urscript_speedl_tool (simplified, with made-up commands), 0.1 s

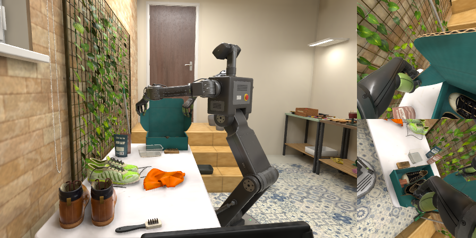R 89 216 1794, 6 98 19, -75 17 -64, 0, tips 15 37 125, 21 51 125, 4 51 125, -13 50 122, -27 49 109. L -285 207 1773, 2 100 3, 82 0 -58, 0, tips 15 -39 124, 21 -52 125, 4 -53 125, -13 -54 121, -28 -49 109. Base. Camera 467, 0 13 99, 100 -2 0

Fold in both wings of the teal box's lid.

right: speedl(in_tool([0.008, 0.082, -0.010, 0.21, 0.06, 1.04]), a=5)
right: rq_move(254)
right: set_thumb([0.000, 0.000, 0.000])
right: set_index([0.000, 0.000, 0.000])
right: set_middle([0.000, 0.000, 0.000])
right: set_ring([0.000, 0.000, 0.000])
right: set_little([0.000, 0.000, 0.000])
left: speedl(in_tool([-0.013, 0.066, 0.012, -0.06, 0.12, -1.00]), a=5)
left: rq_move(255)
left: set_thumb([0.000, 0.000, 0.000])
left: set_index([0.000, 0.000, 0.000])
left: set_middle([0.000, 0.000, 0.000])
left: set_ring([0.000, 0.000, 0.000])
left: set_little([0.000, 0.000, 0.000])
set_base([0.000, 0.000, 0.00])
